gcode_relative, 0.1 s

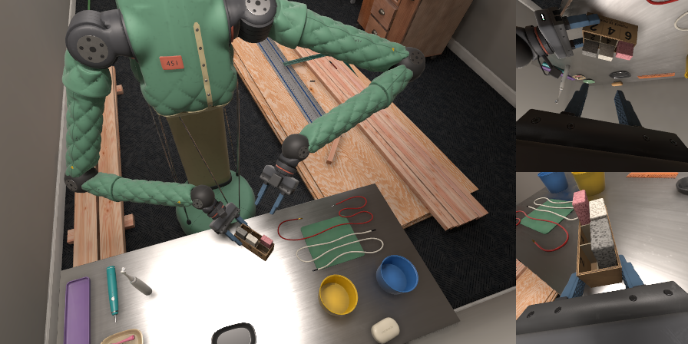R 571 55 25, 66 53 -53, 62 -78 0, 53. L 567 134 209, 47 -61 -64, 79 61 1, 47. Camera 980 -31 1063, -53 18 -83, 30 95 1

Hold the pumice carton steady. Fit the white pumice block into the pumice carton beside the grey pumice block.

T1 G91 G1 X0.0 Y0.0 Z0.0 A0.0 B0.0 C0.0 S80.1
T2 G91 G1 X0.0 Y0.0 Z0.0 A0.0 B0.0 C0.0 S66.0
